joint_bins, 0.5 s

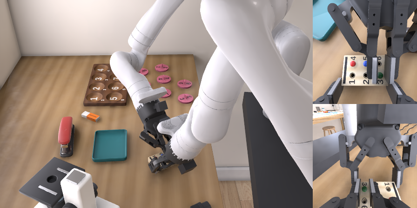R joints 10 58 -3 88 -53 77 148, 415 6 39, -53 71 -46, 81 59 0, 15. L joints 8 35 -31 132 -29 -12 53, 414 48 21, 30 -40 -87, -80 -59 0, 74. Camera 352 754 733, 11 -81 -58, -99 -13 -1

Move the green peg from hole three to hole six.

128 128 128 128 128 128 128 0 128 128 128 128 128 128 128 193
